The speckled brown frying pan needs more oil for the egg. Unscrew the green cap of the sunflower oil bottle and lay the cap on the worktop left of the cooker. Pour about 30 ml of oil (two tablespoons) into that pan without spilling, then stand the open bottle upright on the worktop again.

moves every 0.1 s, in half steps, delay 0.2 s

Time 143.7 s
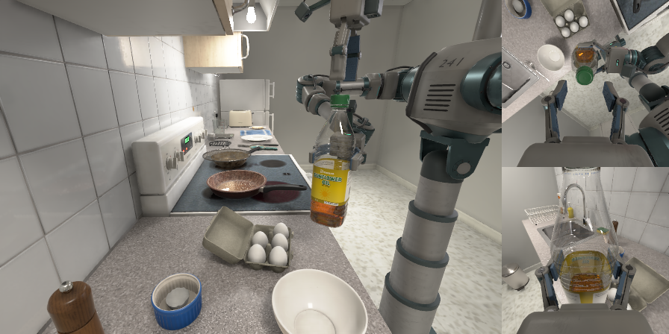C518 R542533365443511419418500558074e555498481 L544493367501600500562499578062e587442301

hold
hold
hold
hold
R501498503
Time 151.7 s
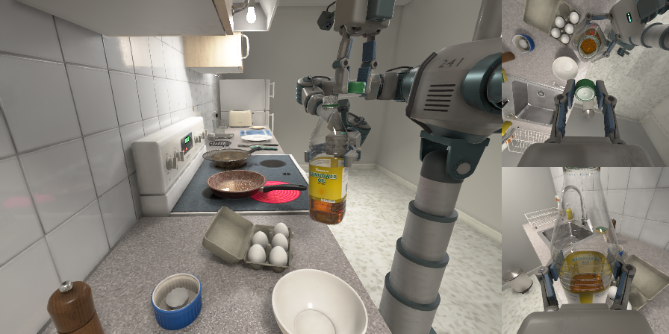C518 R538532370439511421422510562074e557499486 L545500354500600501596500527035e601436298

R453492566479520479500 L504594491497524501500e473536478
R454496565479520479500 L506598492499524502500e471538482
R455500563476520480500 L507602490500524500500e469538486
R453500562476520480500 L507600490500524500500e466540488
R453504562476520480500 L505600489499524502500e464540492
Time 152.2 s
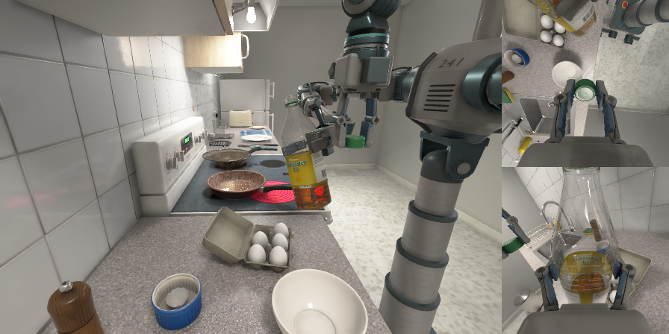C518 R525532387428509431439537570074e562506501 L545526350500600500600500504035e594445293

R455506563475520482500 L504600491499522502500e462538496
R457508564475522484500 L506598492500522500500
R455508563474522485500 L505598494500522500500
R455512563474520485500 L504598497499518502500
R454516565472520485500 L502596501501516503500
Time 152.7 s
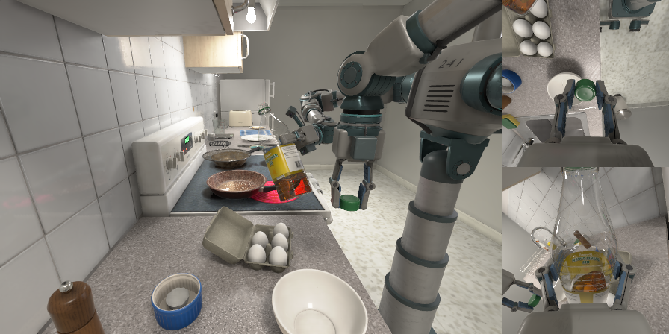C518 R512534404417508444460562568074e568514511 L546554347501600500598499482035e584455293

R454518565471520486500 L502596501501514503500
R457518564472520489500 L502596501499514502500e447554519
R457520564472520489500 L502592501499512502500
R456522561469520490500e518528509 L499584502501512503500
R458524560469520490500 L502568501501508503500
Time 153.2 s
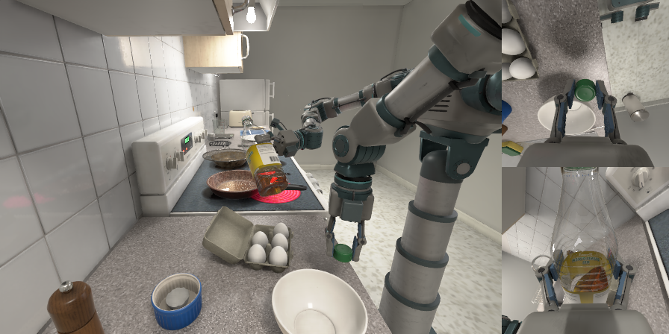C518 R499540421409506459480582554074e575523517 L547581347501600499595499469035e570468298

R463524555468518492500 L502548501500504500500
R470528545468514492500 L502530501500502500500e479518521
R478530534468510492500 L501520503e479504526
R488528521466508493500 L504512502e482498525
R495526511466504493500 L504506502e486496520
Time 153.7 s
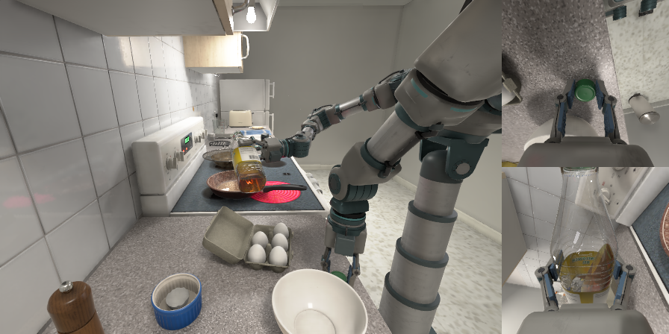C518 R488549434404503471494595530074e580532518 L546595347500600500593500464035e563475303

R500522504472502494500
R504514502478500496500
R505506498483500499500
R503502499490500498500
hold
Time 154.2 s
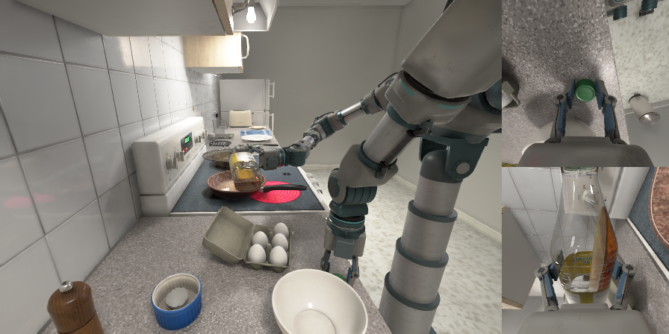C518 R487555435404500472499600507074e584540515 L546596347500600500593500464035e562474305

R502496501498500499500
hold
R504494502497500501500
R504494502
hold
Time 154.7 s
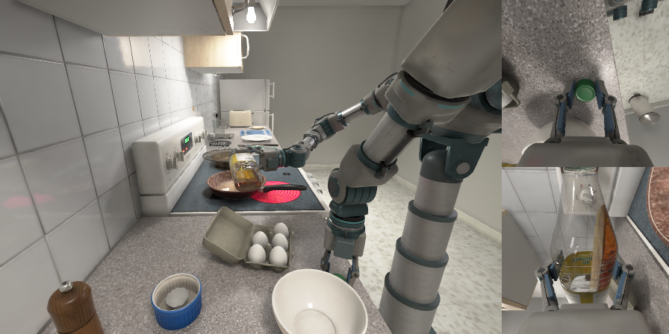C518 R487555435404501472499600505074e584540515 L546596347500600500593500464035e562474305

hold
hold
hold
hold
R502496501498500499500 L504502502499500502527
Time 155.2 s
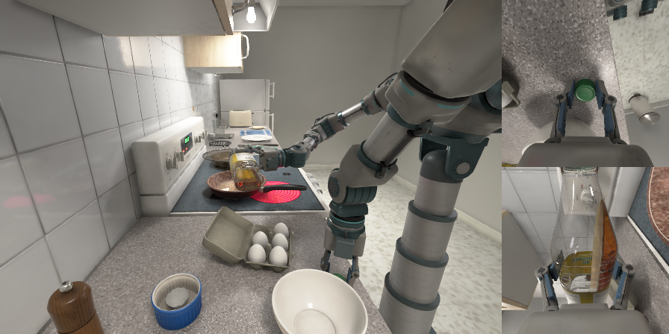C518 R487555435404500472499600504074e584540515 L546596347500600500593500464035e562474305

R502494501496500498500
R502494501494500499500 L504498500
R504492502494500499500 L503486499e509504485
R504492502492500498500 L502464501e522496473
R504492502489500499500 L504444500
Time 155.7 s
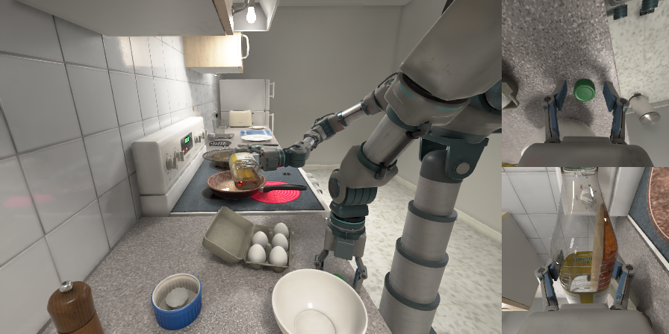C518 R487555435404500472500600502074e584541515 L546595347500600500593500464062e563475304

R504494502487500499500 L507426494
R503492504487500499500 L510412489
R503492504490500498500 L512406484
R505492504492500498500 L513402477
L514402476
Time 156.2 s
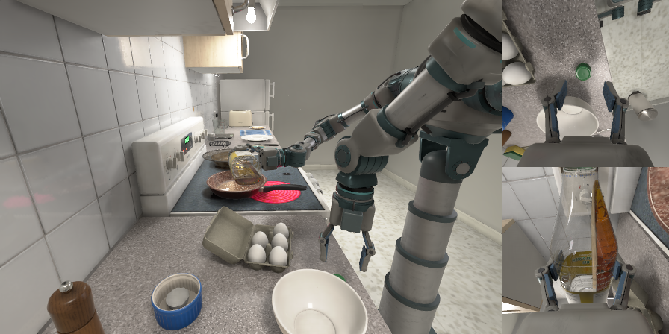C518 R487554436404499472502600492074e585542515 L547576345499600500593501464062e575464295

R504494502497500501500 L513408477
L509432485
L507456490
L504478495
hold
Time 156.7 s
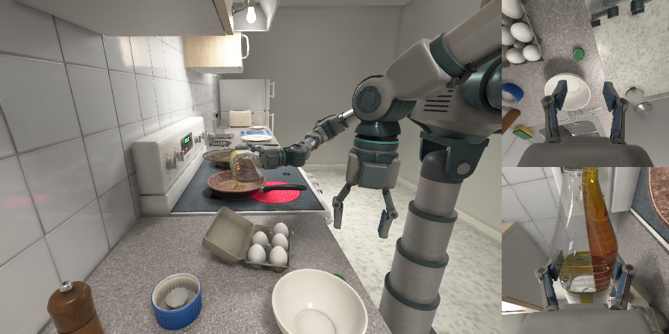C518 R487554436404499472502599490074e586543515 L549556340499600500593501464062e591457287

L504496502
hold
hold
R504496502502500501500
R502496501506500501500
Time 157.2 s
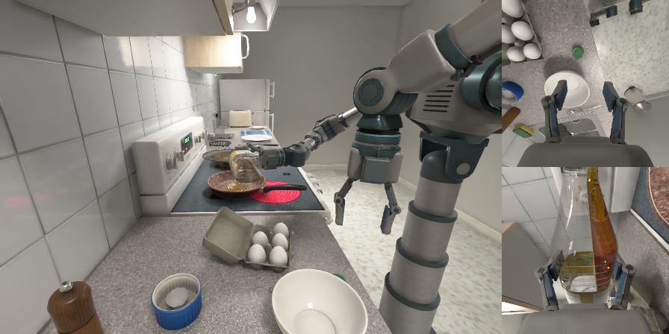C518 R487554436404499472502599490074e586543515 L549555339500600500593500464062e591456287

R502494501514500502500
R504494502522500504500
R504492500528500506500e484474501
R503486499531500506500
R500476500532500506500
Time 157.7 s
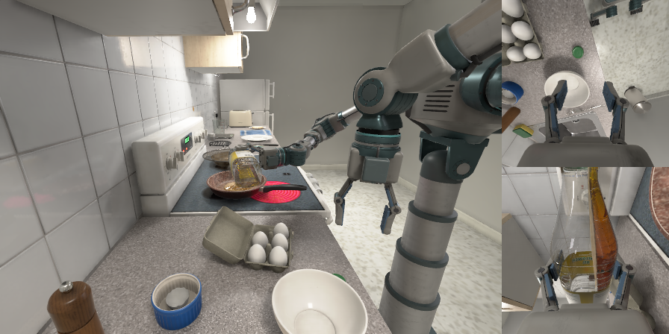C518 R487554435404501472499600506074e584539516 L549555339500600500593500464062e591456287

R500470500534500507500
R495464496535500505500
R489458490535500505500
R482456478534500507500
R477458469534500507500
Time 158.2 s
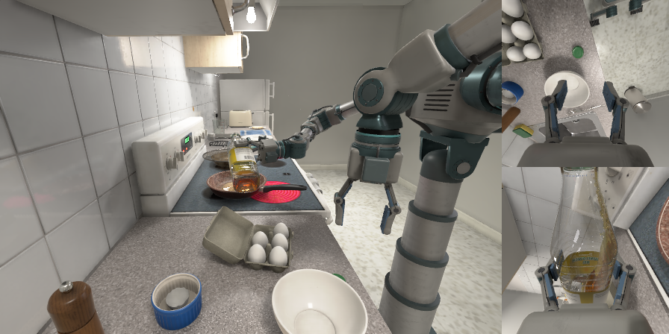C518 R486546434404505473493592539074e578529516 L549555339500600500593500464062e591456287

R474460461532500506500
R471464458532500506500e455454455
R469466457534500507500
R469468459534500507500
R471472458535498505500
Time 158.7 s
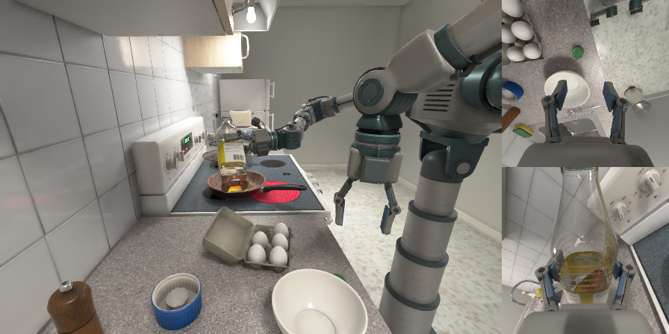C518 R477537423403507476488572568074e566517506 L549555339500600500593500464062e591456287

R471474458535500505500
R471478458532500506500
R471482458532500506500
R473486459535500505500
R473488459535500505500
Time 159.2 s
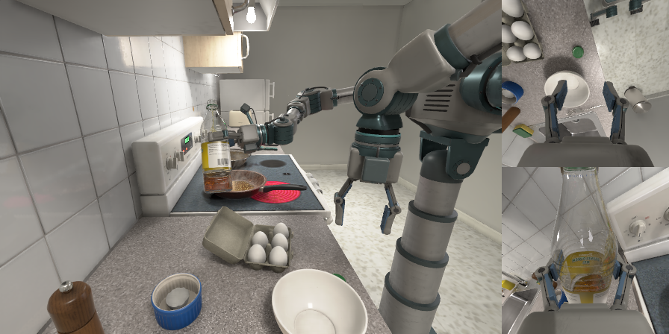C518 R468532411403509478485544588074e558508491 L549555339500600500593500464062e591456287

R471494458534498507500
R471504458534498507500
R474518461531500506500
R478534467527500504500e497512426
R487554476521500503500e505526438
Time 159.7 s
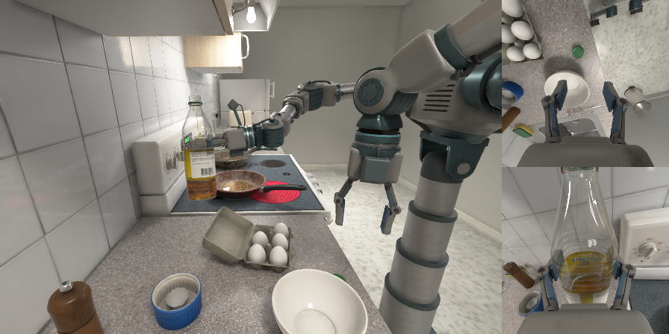C518 R459533399402510481483512598074e555504472 L549555339500600500593500464062e591456287

R495566487513500501500
R500576496
R503578504500500500500
R506568505
R507554503
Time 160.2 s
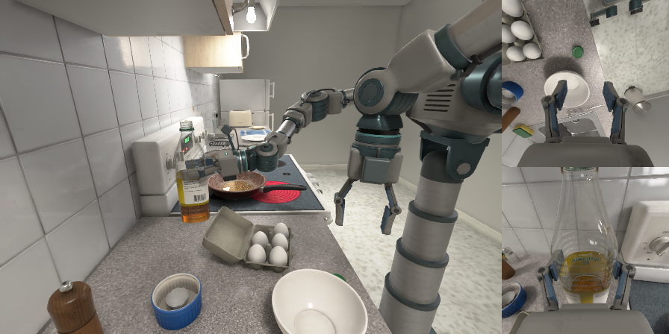C518 R456552394402510483483500598074e557514461 L549555339500600500593500464062e591456287

R505536503
R505522503
R505510503
R505502503
R505502504
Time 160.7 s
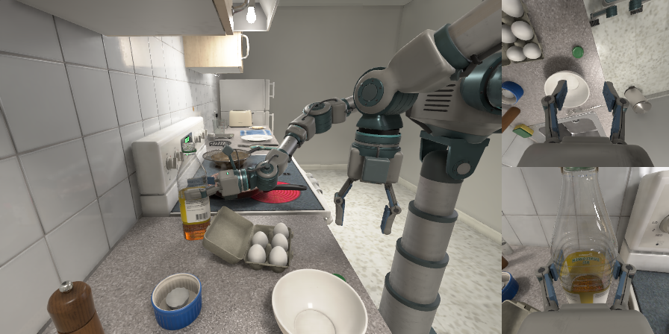C518 R456562395402510483483501599074e559521457 L549555339500600500593500464062e591456287

hold
hold
R504502502503500499522
hold
hold
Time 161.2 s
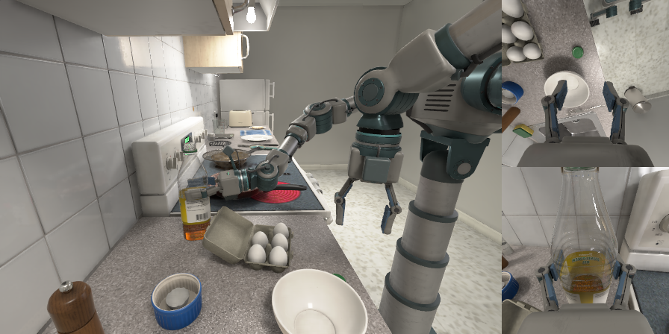C518 R456562395402510483483501599074e559521457 L550555339500600500593500464062e591456287

R503496504
hold
hold
hold
hold
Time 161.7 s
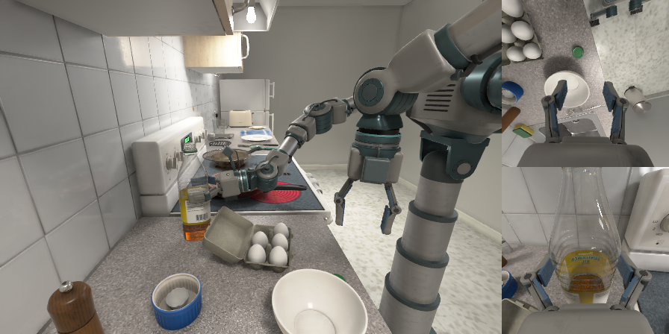C518 R456563395402511483483500598096e559522457 L549555339500600500593500464062e591456287

hold
R503494504
hold
hold
hold
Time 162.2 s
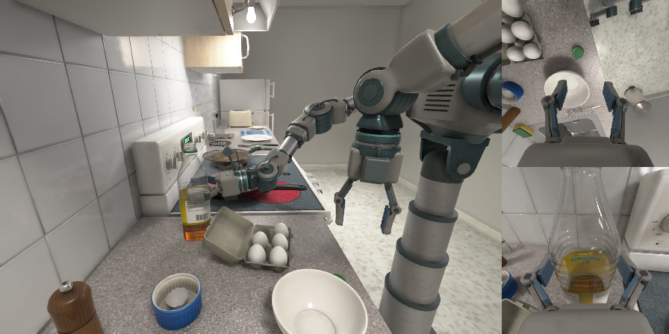C518 R456562395402511483483500599096e559521457 L549555339500600500593500464062e591456287

hold
hold
R505494503
hold
hold
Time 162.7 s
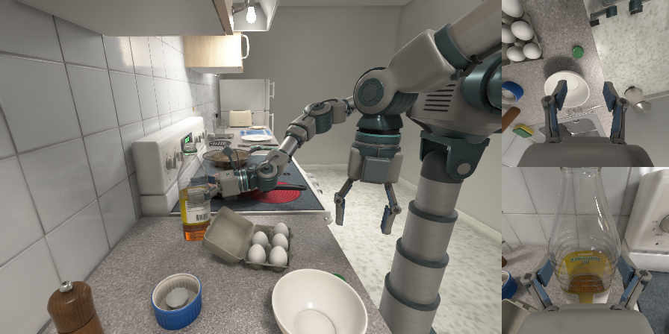C518 R456562395402511483483500599096e559521457 L549555339500600500593500464062e591456287

hold
R514496504
R523494507
R540492510
R553490514e493486539
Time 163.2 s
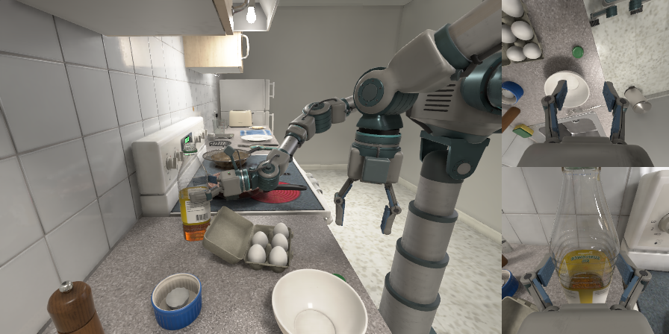C518 R458562395402511483483500598096e559521460 L549555339500600500593500464062e591456287

R562488514e494482541
R567484514e495484539
R568474514
R570466515
R570462515
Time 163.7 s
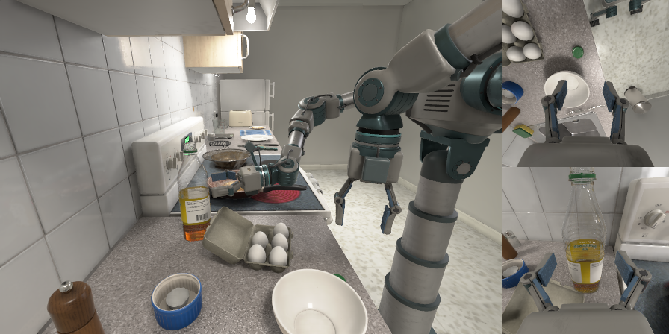C518 R475559398402511483483500598096e557516473 L549555339500600500593500464062e591456287

R567464514
R550470510
R532480506
R516490503
hold
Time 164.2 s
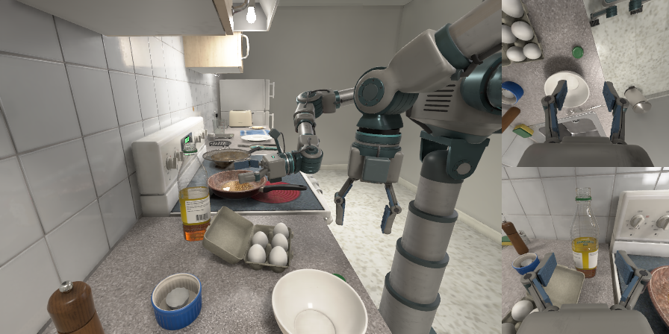C518 R489551401402511483483500598096e557512481 L550555339500600500593500464062e591456287

hold
hold
hold
hold
hold
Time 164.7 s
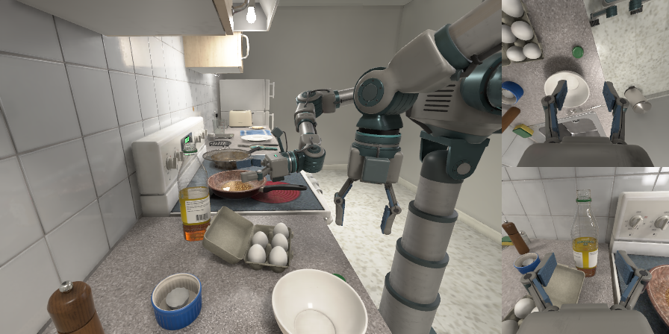C518 R490551401402511483483500598096e557512481 L549555339500600500593500464062e591456287

hold
hold
hold
hold
hold
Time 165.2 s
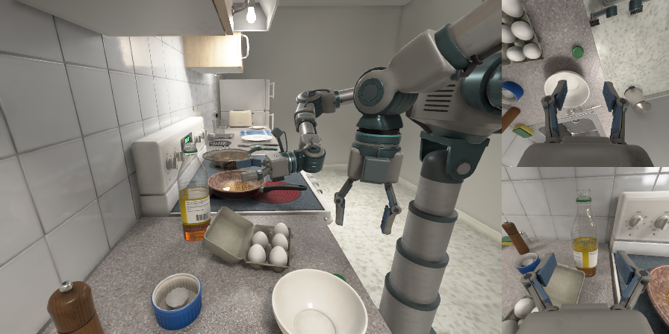C518 R490551401402511483483500598096e557512481 L549555339500600500593500464062e591456287

hold
hold
hold
hold
hold
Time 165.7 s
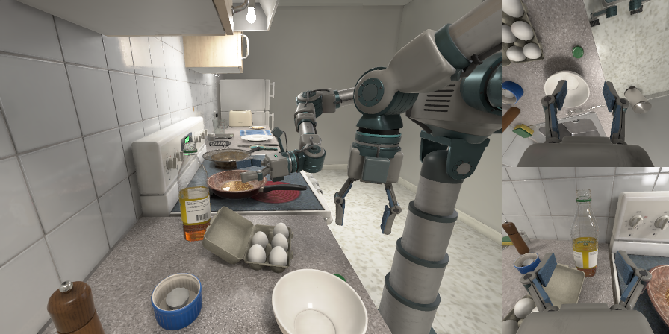C518 R490551401402511483483500598096e557512481 L549555339500600500593500464062e591456287

hold
hold
hold
hold
hold
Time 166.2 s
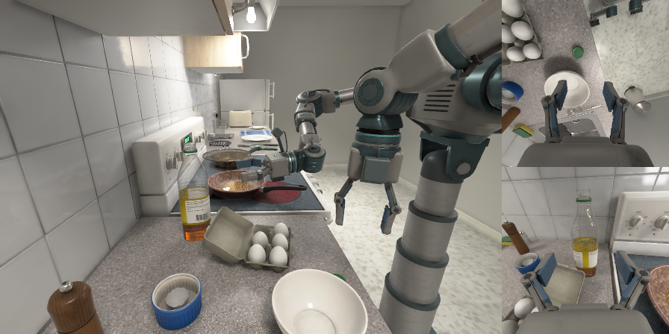C518 R490551401402511483483500598096e557512481 L549555339500600500593500464062e591456287

done
